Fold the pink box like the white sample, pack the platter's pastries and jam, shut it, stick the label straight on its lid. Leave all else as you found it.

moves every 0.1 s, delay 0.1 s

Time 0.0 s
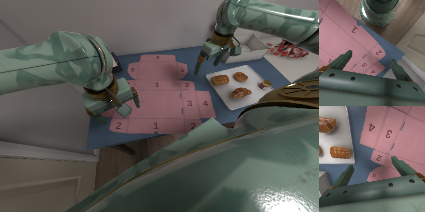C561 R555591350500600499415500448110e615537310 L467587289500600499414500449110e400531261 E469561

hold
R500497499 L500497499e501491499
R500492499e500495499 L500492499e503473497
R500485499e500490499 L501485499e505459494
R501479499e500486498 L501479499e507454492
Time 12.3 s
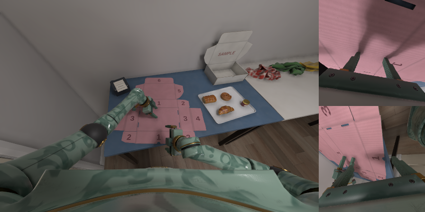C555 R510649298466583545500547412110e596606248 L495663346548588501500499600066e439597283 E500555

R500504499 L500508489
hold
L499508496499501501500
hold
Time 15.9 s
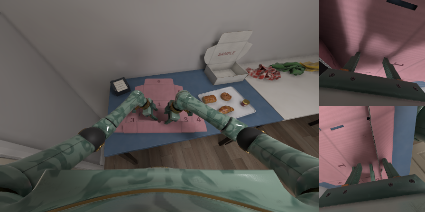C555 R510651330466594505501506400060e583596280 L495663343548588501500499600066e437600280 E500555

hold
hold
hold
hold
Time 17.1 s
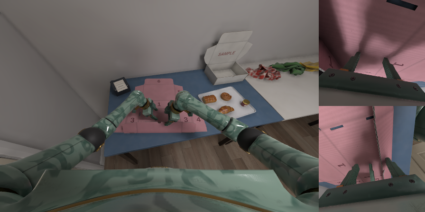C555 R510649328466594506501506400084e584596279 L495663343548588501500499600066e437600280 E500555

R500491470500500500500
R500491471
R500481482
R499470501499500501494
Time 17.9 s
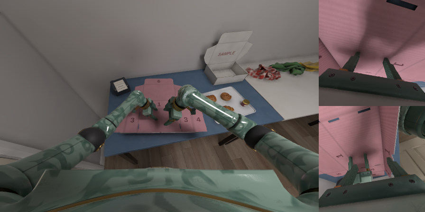C555 R507636327457590501501502400084e586593281 L495663343548588501500499600072e437600280 E500555

R494546508 L483476511497478501500
R495546505 L472485518496468502506
R497536503 L466493523496463502500
R499523501 L465497524496462501506
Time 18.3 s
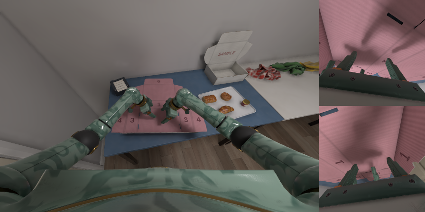C555 R504653334453588499501499400084e577597281 L488655347544589511470503595085e430601277 E500555

R500516499 L465497523496462501500e496502495
R500514499 L464496522496463501507e500501498
R500508499 L464496521496463501500
R500503500 L464497521496462502506
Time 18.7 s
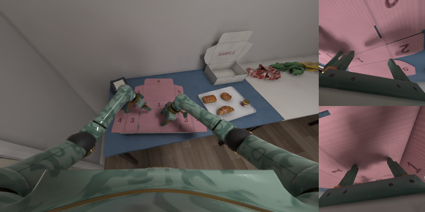C555 R504662334453588499501500400084e574599279 L473654357532591527424507564098e428602275 E500555

L464497521496462502500
L466499520496464502506
L474510515497473501500
L484522509498484501500
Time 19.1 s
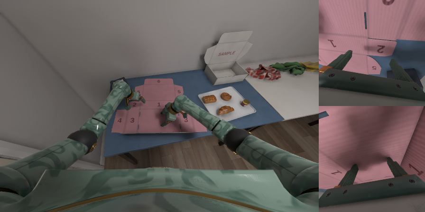C555 R504663334453588499501500400084e574599279 L457653366512593534401508514110e430600278 E500555

L493523504500493501500
L498517500
L500513499
L500512499500500500500
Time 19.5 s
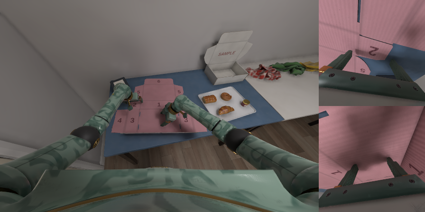C555 R504663334453588499501500400084e574599279 L452661369506594535400507499110e432598280 E500555

L501507500
L501507499
hold
hold
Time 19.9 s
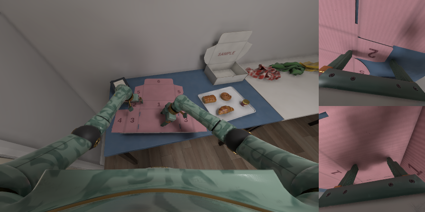C555 R504663334453588500501500400084e573599279 L452663369504594535400505498110e432598281 E500555

R500505500 L502504499499501498500
R500509500 L504501500499501499500
R500509500 L510500500
L515500501
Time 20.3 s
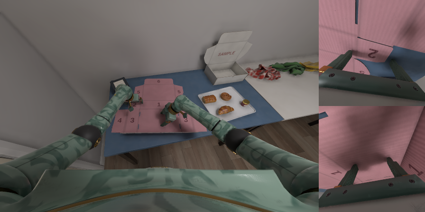C555 R504663334453588499501500400084e573599279 L453663369503594534400504499110e433598282 E500555

L511500501500500499500
L506499501
L506497500
L506494500
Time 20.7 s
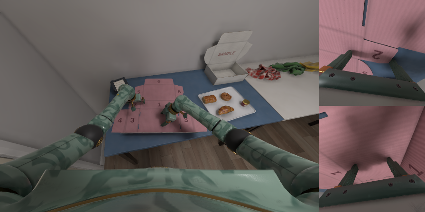C555 R504663334453588499501500400084e574599279 L456663369503594534400504499110e435598282 E500555

L507489500
L508485500
L510483500
L512482500
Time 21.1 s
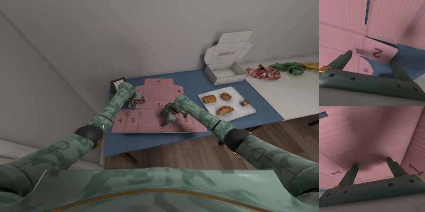C555 R504663334453588499501500400084e574599279 L457659369503594535400504499110e435598282 E500555

L514482501
L514485501
L501501501
L486518500500500496500
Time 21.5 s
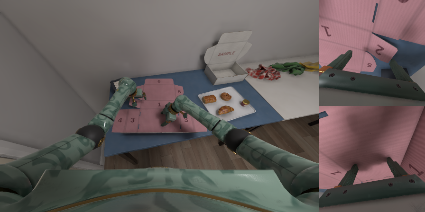C555 R504663334453588500501500400084e574599280 L460651369503594535400504498110e437598282 E500555

L483524500500500488500
L488520501500500481500
L493511501500500485500
hold
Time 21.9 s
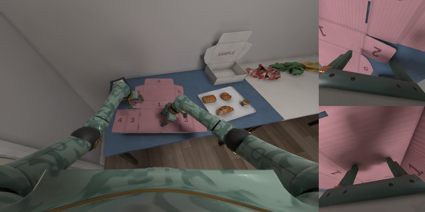C555 R504663334453588500501500400084e573599279 L455659369517592534402519499110e431599280 E500555

hold
hold
hold
hold
L499501501
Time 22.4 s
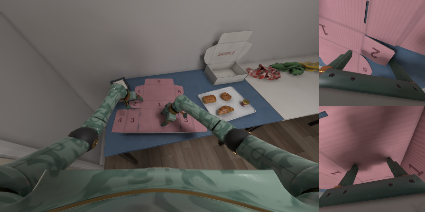C555 R504663334453588500501500400084e573599279 L454659369522591535403524499110e430599280 E500555

L499501502
hold
hold
hold
L506500501500500496500
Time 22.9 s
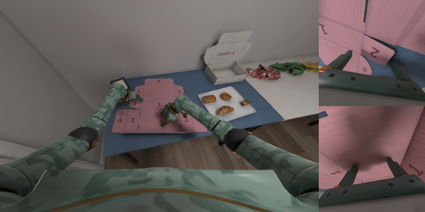C555 R504663334453588500501500400084e573599279 L454659369522591535403524499110e430599280 E500555

L511497501500500492500
L510489501
L508480501500500499494
L511477501500500503500
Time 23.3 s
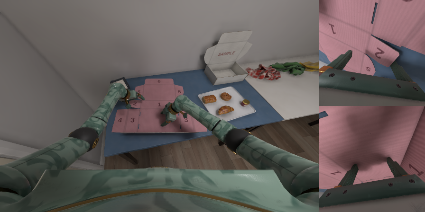C555 R504663334453588500501500400084e573599279 L458656369528590535405530498110e430599280 E500555

L515479501500500507487
L516484501500501511500
L515490502499501513478
L507498505499500516500
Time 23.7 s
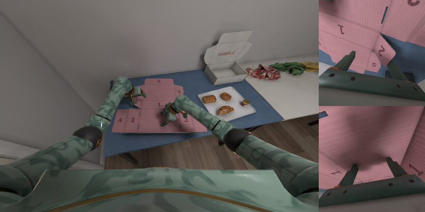C555 R504663334453588500501500400084e573599280 L464648369517592535402518499078e434599281 E500555

L500503507500500517500
L498504505500500511500
hold
hold
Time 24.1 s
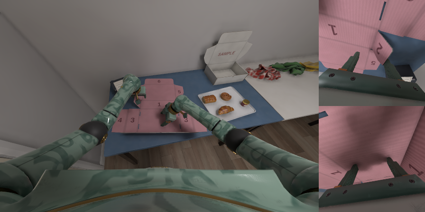C555 R504663334453588500501500400084e573599279 L464648371499594534400500499070e439596285 E500555

L500500501500500500460
L499500501500500500460
L500501501500500500460
L500501501500500500470
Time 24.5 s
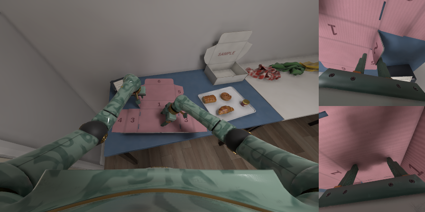C555 R504663334453588500501500400084e573599279 L464648371499594534400500499029e439596285 E500555

hold
hold
hold
hold
L499497495500499500504
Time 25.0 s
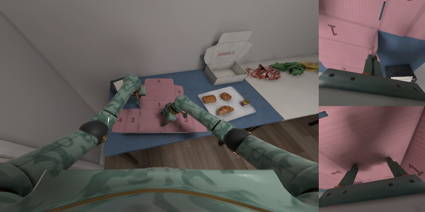C555 R504663334453588500501500400084e573599279 L464648371499594534400499500002e439596285 E500555

L499493487
L499490479e492513484
L500491474498499499504
L501494469498500499500
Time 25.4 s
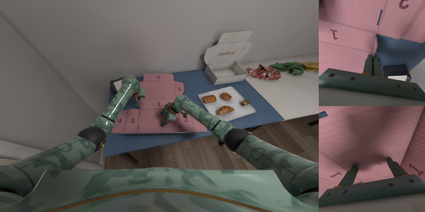C555 R504663334453588499502500400084e574599279 L464645365499593536400499499003e437599280 E500555

L501498465
L501505463498500499500
L502512463
L502520466
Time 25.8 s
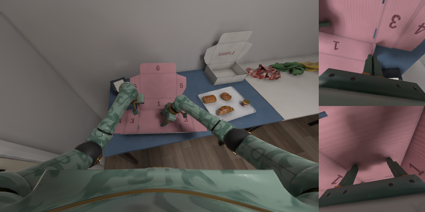C555 R504663334452588499502500400084e573599280 L464644351499593537400500499003e435607269 E500555

L501526470
L500529476
L500529482
L500521491
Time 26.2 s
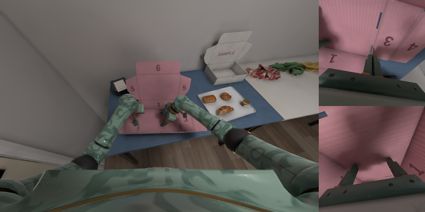C555 R504663334452588499502500400084e573599280 L465652340499593536400500499003e432611258 E500555

hold
hold
L500506502498500500500
hold
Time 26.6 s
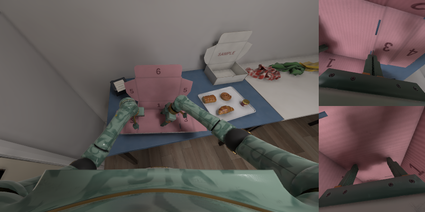C555 R503663334452588499502500400084e573599280 L465654338500593536400500499003e431612256 E500555

L499506502
L499507502499500500490
L501510500499497500500
R500505500500501499496 L503513498498494500500
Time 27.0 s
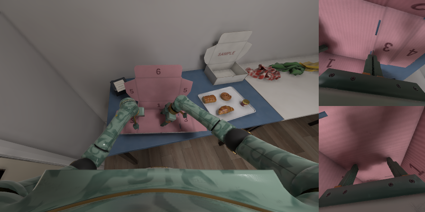C555 R504663334452588499502500400084e573599280 L465655338499593536400500498002e431612256 E500555

R500485501 L505515497497493499500
R501461500500501499487 L504516497497494499500
R504445497500500498500 L503512497497496499500
R509447490500500496488
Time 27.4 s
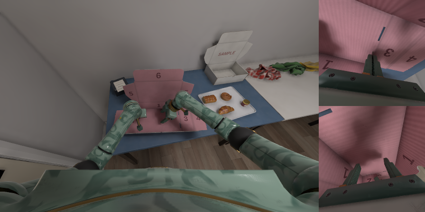C555 R504652333453589500501500400067e576598280 L467658336496593536401500489003e434613253 E500555

R520461477500500494500 L500506499
R530478464499499492487
R536490457499499491500
R538497455499499491500
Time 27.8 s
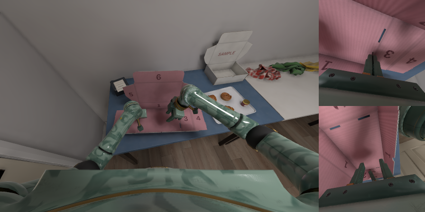C555 R514637322462593500501500400042e589593280 L467658336496593536401500488002e435613253 E500555

R539500454499499492500e537494474
R540500455499499492500e536492472
R543503458499499491500
R547506461499500491497
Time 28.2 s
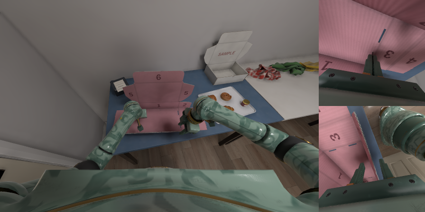C555 R530637303473596500502500400042e606590270 L467658336496593535401500488002e435613253 E500555

R550509465500500491500
R548509470500499491500
R530506482
hold
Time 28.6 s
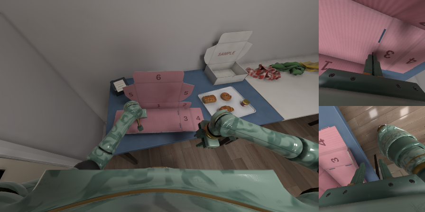C555 R550640289485599500503501400039e621582257 L467658336496593535401500488002e435613253 E500555

R501501500499500499500
hold
hold
hold
R501500506 L499505500
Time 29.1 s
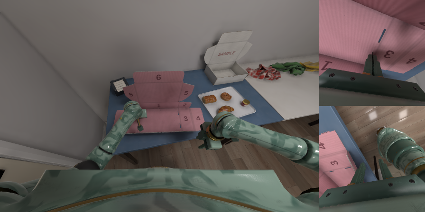C555 R551641289486599499503500400039e622580255 L467658336496593535401500488002e435613253 E500555

R501502510500499500500 L499506500
R501515511
R500527510500500500504
R500528512
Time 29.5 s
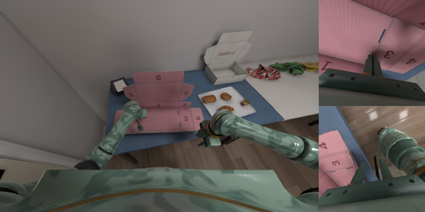C555 R552643292486599499504500400039e621582256 L467659336496593536401500489002e435613253 E500555

R500521516500500500522
R501513523
R499507530501500500522
R492505529
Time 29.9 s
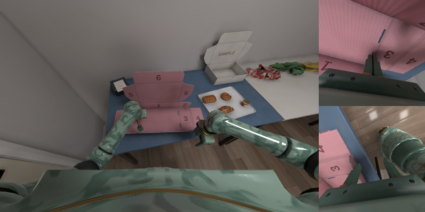C555 R552653299486599499504499400065e617586258 L467659336496593535401500488002e435613253 E500555

R482504523500500500504
R471504518
R464505515 L500506500
R460505511e466517517
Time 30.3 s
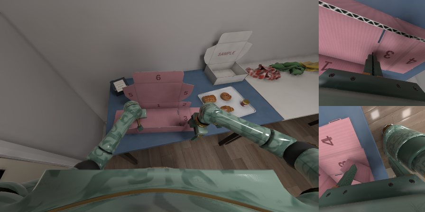C555 R545654310486599500503501400092e609590266 L467659336496594535401500488002e435613253 E500555

R460503510
R465500506
R472499502500500500460
R484500502500500500460
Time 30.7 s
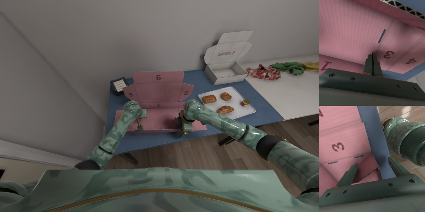C555 R529655314486599499504500400092e595595273 L467659336496594535401500488002e435613253 E500555

R492500503500500501460
R493500500500500501490
R490500497500500500468
R485500496
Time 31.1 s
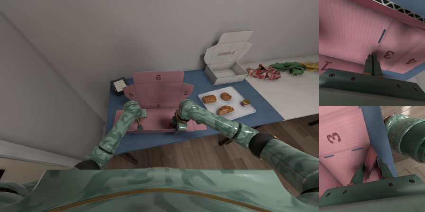C555 R524655314486599499503500400042e591597274 L467659336496594535401500488002e435613253 E500555

R480499498500500500479
R474494500
R472485500500500500507
R483465503
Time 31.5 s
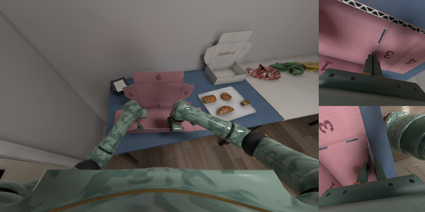C555 R516654313486599499503500400020e585598277 L467659336496594535401500488002e435613254 E500555

R499451507499503502495
R518466515495517509500 L500506500499500500500
R532491522491533516494
R539504526488541519500e536504471
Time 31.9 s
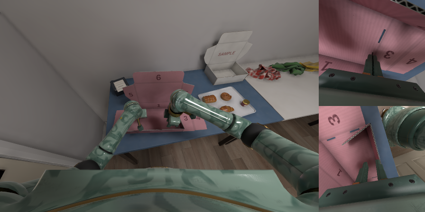C555 R515639316481598499493497400023e587593282 L467659336496594535401500488002e435613254 E500555

R540505528488542520495e531504469 Le496499502
R540504528489542520500e527502470
R540504529490542520496
R540504529489542520500
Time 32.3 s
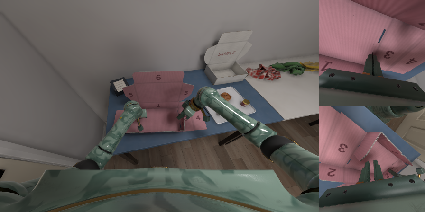C555 R531641328453588503441471424011e601594269 L467659336496594535401500488002e434613254 E500555

R541504530489542520495
R542504531489542520500
R540504528490539518500
R525503517494525511500
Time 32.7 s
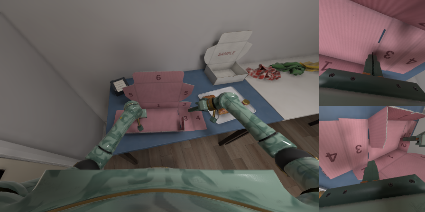C555 R549642341437574524422441477000e607595260 L467659336496594535401500488002e434613254 E500555

R508502506
hold
hold
hold
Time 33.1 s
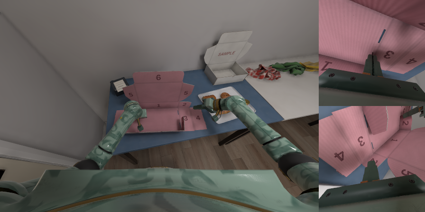C555 R555643345437569534426433498000e608595257 L467659336496594535401500488002e434612254 E500555

hold
hold
R498500500
hold
hold
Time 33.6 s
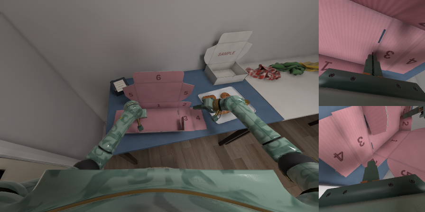C555 R555643345437569534426433497000e608595257 L467659336496594535401500488002e434612254 E500555

hold
R502500518
R503499535
R504498542
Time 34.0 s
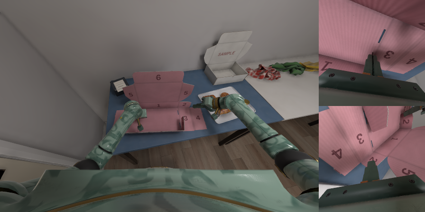C555 R555643350437569534426433497000e606595260 L467659336496594535401500488002e434612254 E500555

R503501539500499500500
R496516529
R489530515
R488528491
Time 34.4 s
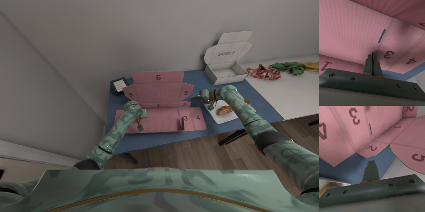C555 R554648364436569533426433496000e596593275 L467659336496594535401500488002e434613254 E500555

R489518471
R487509461
R482503462
R472501468e504511472
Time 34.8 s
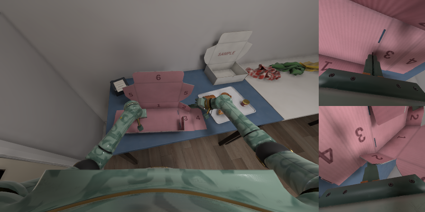C555 R549654352436569534426433497000e596598267 L467659336496594535401500488002e434612254 E500555

R463500476
R459500488
R460500499
R461500511
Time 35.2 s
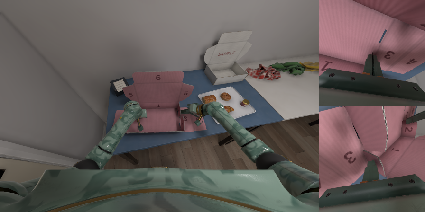C555 R534654344436569534425433497000e596603259 L467659336495594535401500488002e434612254 E500555

R465500519 L500505499
R476499521
R486499517
R494500511
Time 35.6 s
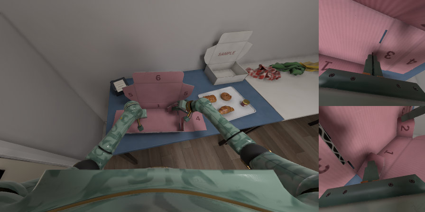C555 R522654351436569534426433497000e586604266 L467659336495593535401500488002e434613254 E500555

R498498505
R502490498
R506479492
R512470484
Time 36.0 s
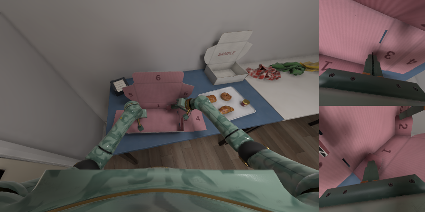C555 R521651352436569534426433496000e584603269 L467659336495593535401500488002e434613254 E500555

R516467478500500497531
R519478471501500480500e525493489
R521492467502500462540e513495498
R524496468503501452531e499498507
